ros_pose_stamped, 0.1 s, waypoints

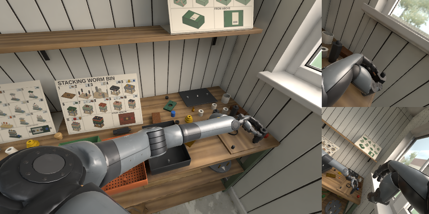R 363 -441 445, 43 37 -82, 64 52 57, 44, tips 16 16 123, 26 76 124, 6 77 125, -13 40 66. L 711 -177 99, -5 -93 -37, -100 4 2, 23, tips 17 -24 123, 25 -63 125, 6 -62 124, -14 -43 56. Base. Head 30 42. Camera 123 41 617, 64 37 -67, 50 -87 0
right_pose: {position: {x: 0.3628, y: -0.4410, z: 0.4452}, orientation: {x: 0.408, y: 0.863, z: 0.271, w: 0.122}}
right_gripper: {position: 0.0439}
right_thumb: {thumb_x: 0.0161, thumb_y: 0.0163, thumb_z: 0.1230}
right_index: {index_x: 0.0262, index_y: 0.0763, index_z: 0.1242}
right_middle: {middle_x: 0.0056, middle_y: 0.0770, middle_z: 0.1246}
right_ring: {ring_x: -0.0131, ring_y: 0.0404, ring_z: 0.0663}
left_pose: {position: {x: 0.7106, y: -0.1771, z: 0.0985}, orientation: {x: 0.576, y: -0.593, z: 0.382, w: 0.413}}
left_gripper: {position: 0.0227}
left_thumb: {thumb_x: 0.0169, thumb_y: -0.0236, thumb_z: 0.1232}
left_index: {index_x: 0.0250, index_y: -0.0632, index_z: 0.1251}
left_middle: {middle_x: 0.0056, middle_y: -0.0623, middle_z: 0.1239}
left_ring: {ring_x: -0.0136, ring_y: -0.0433, ring_z: 0.0561}
base: {forward: 0.0000, left: 0.0000, turn_left: 0.000}
head: {pan: 0.522, tilt: 0.733}

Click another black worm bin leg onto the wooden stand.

right_pose: {position: {x: 0.3624, y: -0.4407, z: 0.4456}, orientation: {x: 0.405, y: 0.865, z: 0.268, w: 0.126}}
right_gripper: {position: 0.0441}
right_thumb: {thumb_x: 0.0157, thumb_y: 0.0156, thumb_z: 0.1230}
right_index: {index_x: 0.0267, index_y: 0.0771, index_z: 0.1241}
right_middle: {middle_x: 0.0056, middle_y: 0.0776, middle_z: 0.1241}
right_ring: {ring_x: -0.0134, ring_y: 0.0411, ring_z: 0.0656}
left_pose: {position: {x: 0.7107, y: -0.1771, z: 0.0965}, orientation: {x: 0.576, y: -0.592, z: 0.382, w: 0.414}}
left_gripper: {position: 0.0085}
left_thumb: {thumb_x: 0.0204, thumb_y: -0.0533, thumb_z: 0.1132}
left_index: {index_x: 0.0240, index_y: -0.0452, index_z: 0.1186}
left_middle: {middle_x: 0.0056, middle_y: -0.0515, middle_z: 0.1196}
left_ring: {ring_x: -0.0135, ring_y: -0.0433, ring_z: 0.0560}
head: {pan: 0.512, tilt: 0.734}
